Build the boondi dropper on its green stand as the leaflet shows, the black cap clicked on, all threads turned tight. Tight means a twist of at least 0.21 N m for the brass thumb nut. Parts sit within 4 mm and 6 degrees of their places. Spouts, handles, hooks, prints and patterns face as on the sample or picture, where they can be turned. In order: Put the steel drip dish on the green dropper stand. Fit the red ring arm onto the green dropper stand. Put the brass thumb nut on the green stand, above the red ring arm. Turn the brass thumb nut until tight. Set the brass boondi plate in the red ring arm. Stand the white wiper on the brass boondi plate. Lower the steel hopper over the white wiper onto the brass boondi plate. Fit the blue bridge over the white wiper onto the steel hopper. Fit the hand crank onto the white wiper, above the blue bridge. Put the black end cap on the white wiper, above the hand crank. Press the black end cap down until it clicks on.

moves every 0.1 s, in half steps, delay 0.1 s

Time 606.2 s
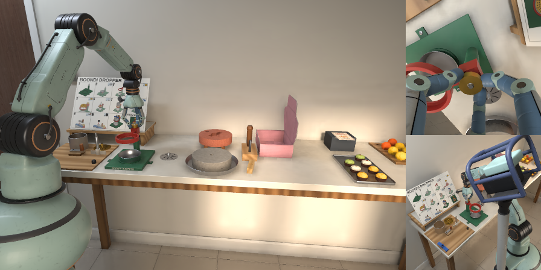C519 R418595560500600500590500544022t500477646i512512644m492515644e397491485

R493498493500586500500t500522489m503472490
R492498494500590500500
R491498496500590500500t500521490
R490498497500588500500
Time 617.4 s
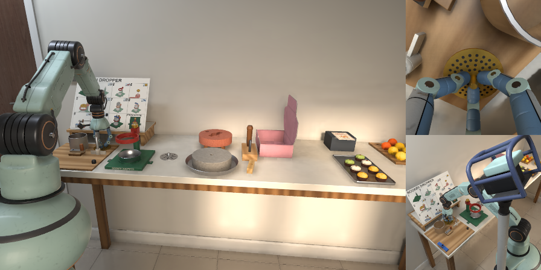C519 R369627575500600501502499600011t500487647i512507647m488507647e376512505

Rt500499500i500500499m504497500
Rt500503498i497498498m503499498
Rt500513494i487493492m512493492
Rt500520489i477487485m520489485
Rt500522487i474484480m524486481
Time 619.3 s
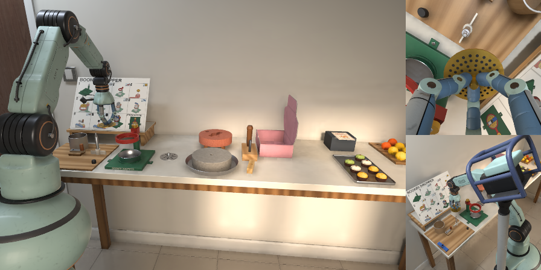C519 R385592561500600501502499600006t500489646i510507646m492505646e383489485

R583494432
R582496431
R582498431500500500500
R578500436
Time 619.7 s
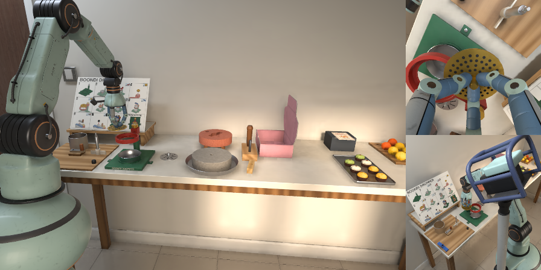C519 R402591546500600501502499600006t500489646i510507646m492505646e389482474

R573504439i476483481
R548518461
R519528484
R504522498
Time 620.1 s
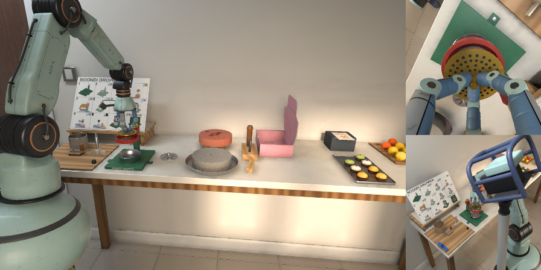C519 R415594535499600502502498600006t500489646i510507646m492505646e393479468

hold
hold
hold
R499502502
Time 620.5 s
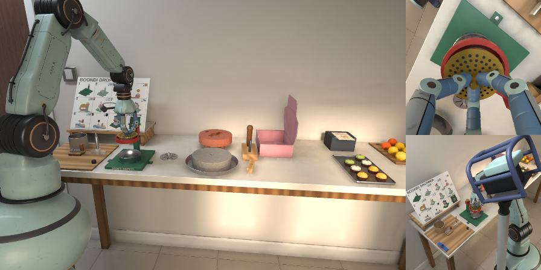C519 R415596535500600501502499600006t500489646i510507646m492505646e394479469

R499506502
R500510500497500500500
R500510500
R499512502
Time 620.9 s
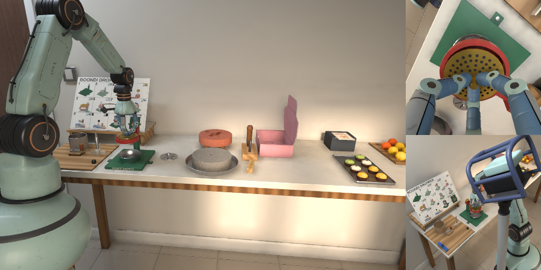C519 R415597535500600500502500600006t500489646i510507646m492505646e394480470

R499512502
R500510500
R500510500i476482481m523486482
R500510500
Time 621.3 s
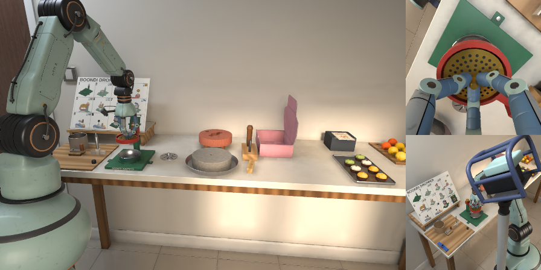C519 R415600535500600500502500600006t500489646i510507646m492505646e394481472

R500508500
hold
R500500500
hold
R500500500
hold
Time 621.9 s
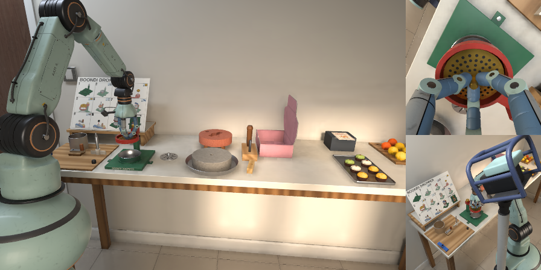C519 R415601535500600500502500600006t500489646i510506646m492505646e395481472

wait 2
Rt500514493i484487489m516490490
Rt500503499i496497498m504498498
Rt500498500i501501500m499501500
Rt500497500i503502500m497502500
Rt500494500i505503500m494503500
Rt500491500i508504500m491505500
Rt500491500m493504500
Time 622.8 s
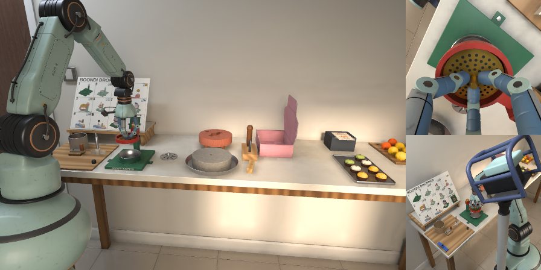C519 R415601535500600500502500600015t500485646i514509646m488508646e394481472

Rt500492500i506503500
R500494500i503501500
R497476500500498500500t500499500
R488464503500492500500t500499500i501500500
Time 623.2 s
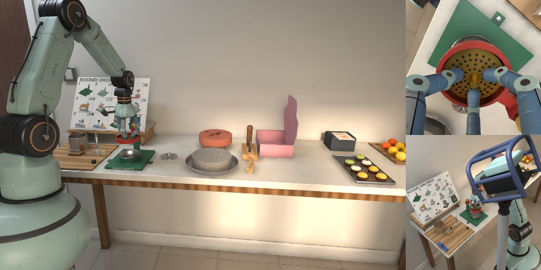C519 R415600535500600500502500600030t500475646i520512646m482511646e394481472

R467472511500480500500t500501500m499500500
R450488521500470500500m498501500
R444494526500464500500
R445496525500464500500
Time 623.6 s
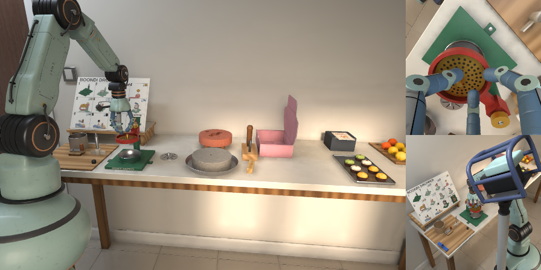C519 R409595538500600500489500599030t500476646i521512646m481511646e391480470

R442496522500464500500
R443496521499464502500
R445496522499464502500
R445498525502464501500
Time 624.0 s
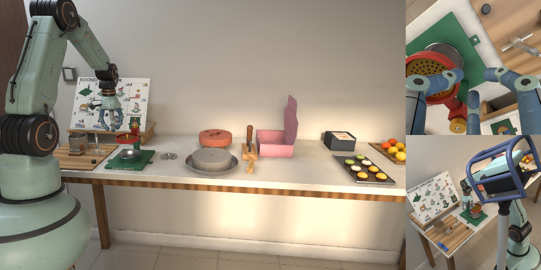C519 R395594544500600499459501591031t500476646i521512646m480512646e388481473

R443496525502464501500
R442496522500464500500
R445496522500464500500
R445496522502464501500
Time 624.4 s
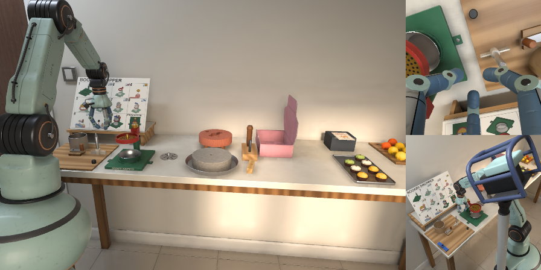C519 R383593549500600499436501576031t500476646i521512646m480512646e384482476

R446498523502466501500
R453506521500470500500
R472522512500482500500
R487530505500492503500
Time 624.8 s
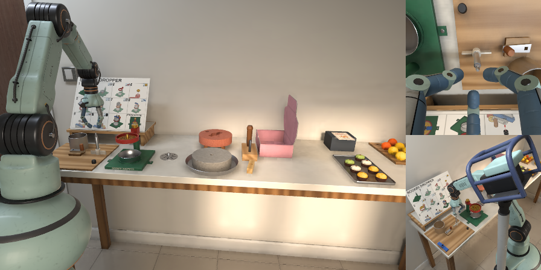C519 R372594554500600500419501559031t500476646i521512646m480512646e380484479

R497520500
R502506501500500500500
hold
hold
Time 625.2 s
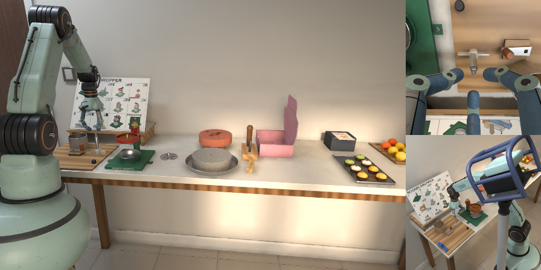C519 R372597554500600500418500558031t500476646i521512646m480512646e379486482

R500516500
R500534500
R500544500
R500546500503500500500
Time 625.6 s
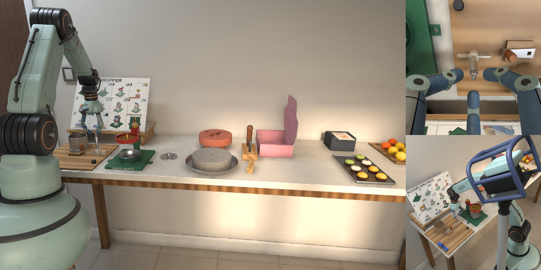C519 R371602554500600500418500558031t500476646i521512646m480512646e379488483

R498548499
R500544500
R500538500
R500530500
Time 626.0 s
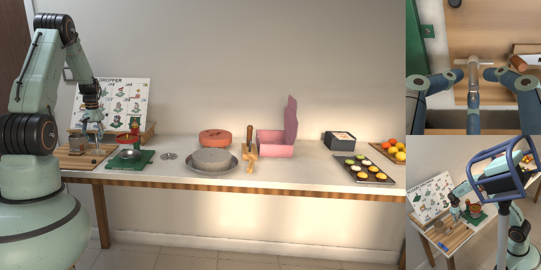C519 R371612554500600501418500558031t500476646i521512646m480512646e378491488

R500518500
hold
hold
Rt500504500i496498500m503498500
hold
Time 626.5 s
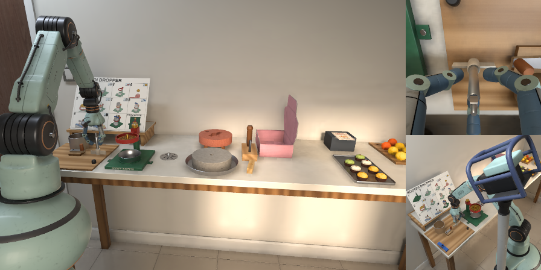C519 R371615554500600501418500558031t500476646i521512646m480512646e378493490

Rt500504500
Rt500504500i496498500m503498500
Rt500504500i496498500m503498500
Rt500504500i496498500m503498500
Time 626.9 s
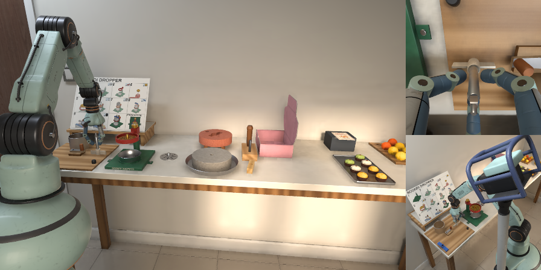C519 R371615554500600501418500558023t500481646i517509646m483510646e378493490

Rt500504500i496498500m503498500
Rt500504500i496498500m503498500
Rt500504500i496498500m503498500
Rt500499500i501500500m504498500
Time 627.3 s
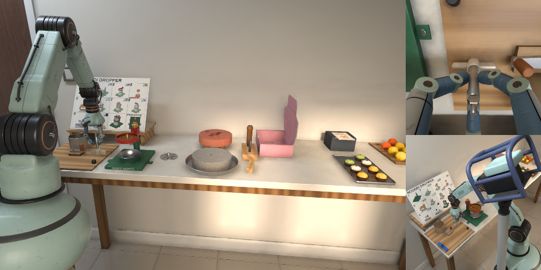C519 R371615554500600501418500558014t500486646i513508647m487508646e378493490

hold
Ri501500499m502499500
Rt500509496i489493494m508496495
Rt500514494i482490490m514492491
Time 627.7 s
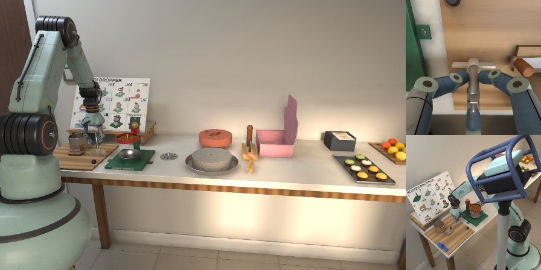C519 R371615554500600501418500558013t500485647i514508647m489506647e378493490

Rt500512495i484491492m512493492
Rt500513494i483490490m514492491
Rt500514492i481488488m517491488
Rm517491489
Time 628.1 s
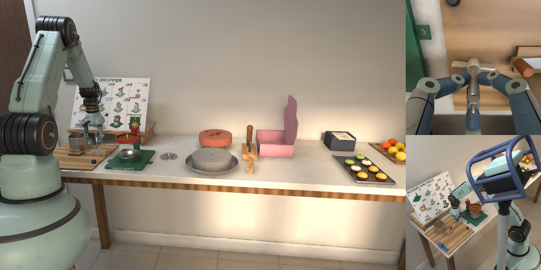C519 R371615554500600501418500558009t500488646i511507646m490505646e378493490

hold
R500496500t500514493m517492489
R500478500
R500456500
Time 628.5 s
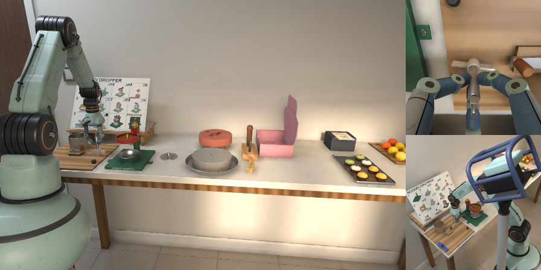C519 R371614554500600501418500558008t500488646i511507646m490505645e378493490

R501430498
R508412496t500515492i481487487m518491488
R520402492t500517490i478485484m521490486
R535406486t500519489i476484482m523489484
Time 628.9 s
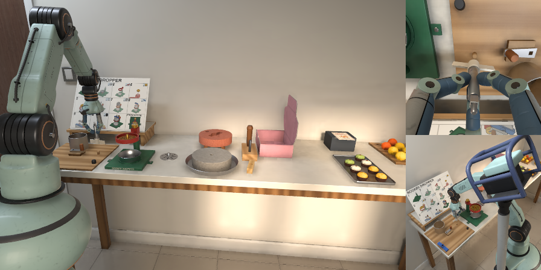C519 R373598553500600501418499558008t500488646i511507646m490505645e379487483

R554420477t500520488i475483481m524488483
R573436471
R584456465
R591468462
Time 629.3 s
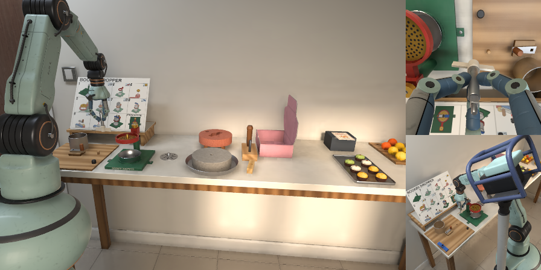C519 R385582548500600501418499558008t500488646i511507646m491505645e383480471

R594478462
R593482463498502499500
R590488464
R581494467
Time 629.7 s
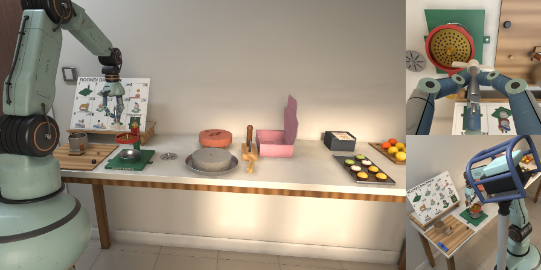C519 R405578540500600501419499559008t500488646i510507646m491505645e388476464

R552510478500500500500
R523526492
R506522499m524489483
hold
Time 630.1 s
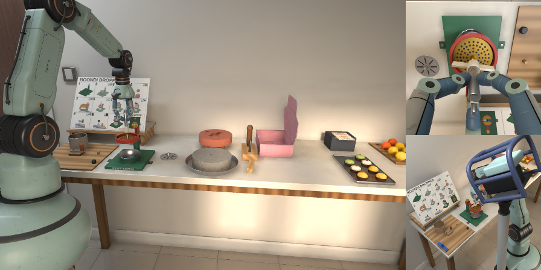C519 R415581536499600501419499559008t500488646i510507646m491505645e391476462

hold
hold
R500502500500496500500
R500506500500492500500
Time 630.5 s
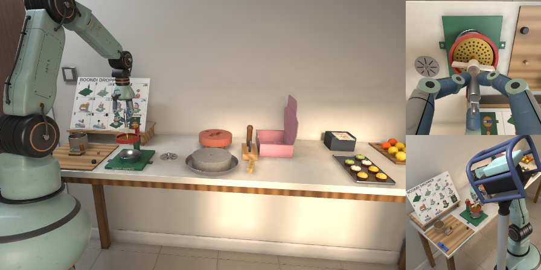C519 R415581536499600501419499558008t500488646i511507646m491505645e391476463

R500508500500492500500
R500510500
R500512500498498499500
R500512500498498499500
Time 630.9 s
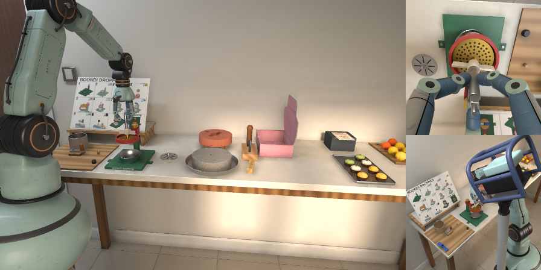C519 R415583536500600501416499555008t500488646i511507646m491505645e391476463

R500510500500496500500t499520488i476482480m524490483
R500510500
R500510500
R500512500
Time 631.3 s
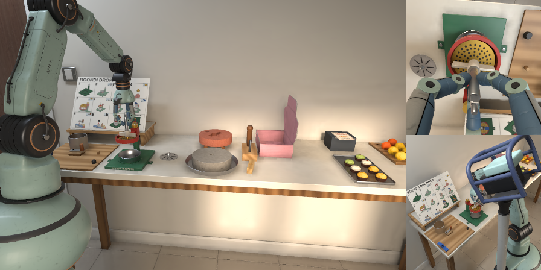C519 R415585536500600500415500553008t500488646i511507646m491505645e392477465

R500512500
R500510500
R500508500
hold
